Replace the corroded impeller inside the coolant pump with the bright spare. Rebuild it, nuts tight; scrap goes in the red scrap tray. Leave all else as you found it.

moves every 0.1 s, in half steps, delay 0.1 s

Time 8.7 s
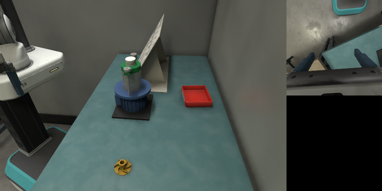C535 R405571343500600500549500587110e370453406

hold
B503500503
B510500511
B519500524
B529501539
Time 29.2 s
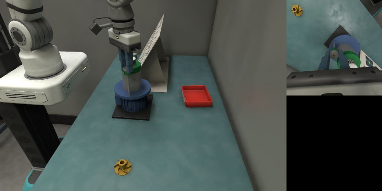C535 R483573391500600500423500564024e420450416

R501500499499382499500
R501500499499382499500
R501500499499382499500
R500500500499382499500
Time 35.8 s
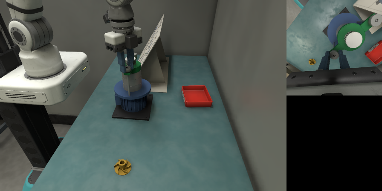C535 R483572391500600501557500582023e420450416

R501500499499388499500
R501500499499388499500
R501500499499388499500
R501500499499388499500
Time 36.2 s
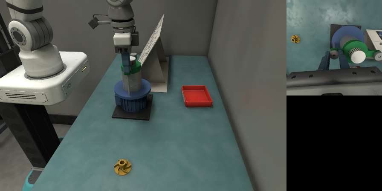C535 R483572391500600500481500598023e420450416

R501500499499388499500
R501500499499386499500
R501498499499386499500
R501498499499388499500
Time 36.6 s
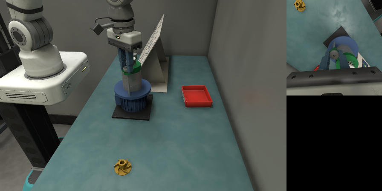C535 R483572391500600500417499555023e420450416

R500498500499388499500
R500496500499388499500
R500496500500388500500
R500494500500388500500
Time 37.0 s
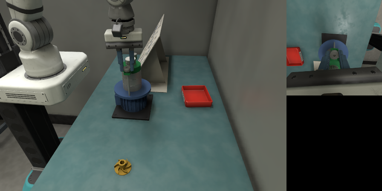C535 R483572391499600500402500479023e420450416

R500494500500394500500
R500496500500432500500
R500500500500472500500
hold
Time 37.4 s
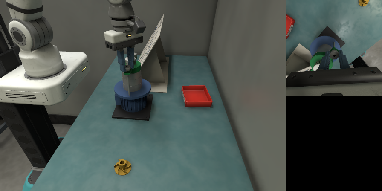C535 R483571391500600500424500434023e420450416

hold
R499480499500506500500
R500464492500510500500
R498472466500520500500
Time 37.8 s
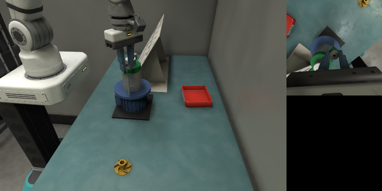C535 R483568390500600500422500437023e417449417

R499498439500528500500
R499536424500534500500
R499566424500536500500
R499590436500536500500
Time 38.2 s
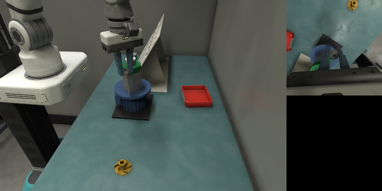C535 R483573377500600501410500456023e423452410

R499602450499534499500
R499608469497534500500
R498612479497534500500
R499614486500534500500
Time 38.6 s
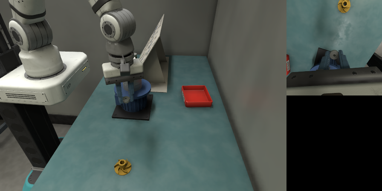C535 R483595369500600500402500479023e438460398

R501612490500534500500
R500606494499536499500
R500596497499534499500
R499572499500524500500
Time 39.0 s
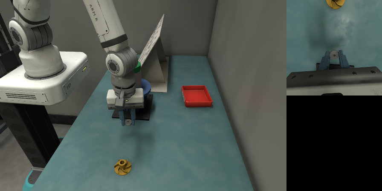C535 R482617368500600500400500503023e452473388

R500548500500512500500
R500522500
hold
R500504500
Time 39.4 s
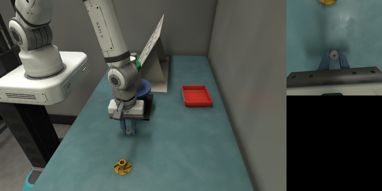C535 R482623368500600500400500509023e455477386

hold
R500504500500500500510
R500504500500500500508
hold
R500504500
R500494500
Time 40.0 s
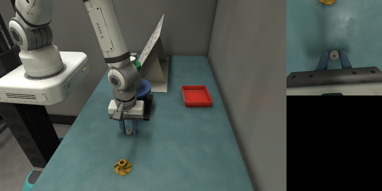C535 R482623368500600500400500509031e455477386

R500466500
R500432500500502500500
R500402503500512500500
R502388504500524500500
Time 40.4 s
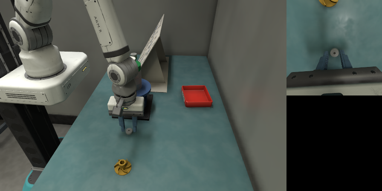C535 R483614368500600500401500510031e448469391

R508382510500532500500
R512384516500536500500
R518386527500538500500
R524392539501538501500
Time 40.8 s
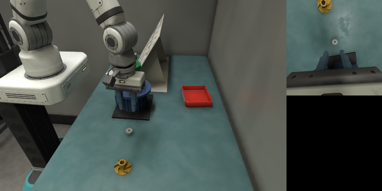C535 R484591370500600500405500533031e434457402

R529400554501540501500
R531412569501540501500
R529428586501538499500
R524446598501538499500
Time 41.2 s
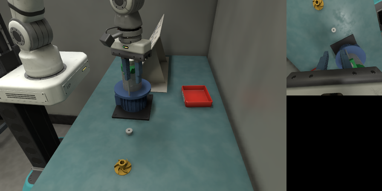C535 R491571382500600500418500558031e425452413

R514464610501538501500
R504480614501538501500
R490494618501538499500
R478506613501540499500
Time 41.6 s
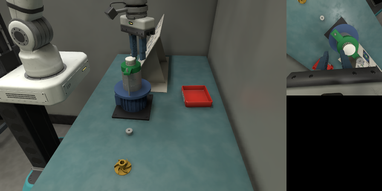C535 R493564404500600499437500577031e419449421

R472516593503540500500
R473520568503536500500
R483516536503522500500
hold
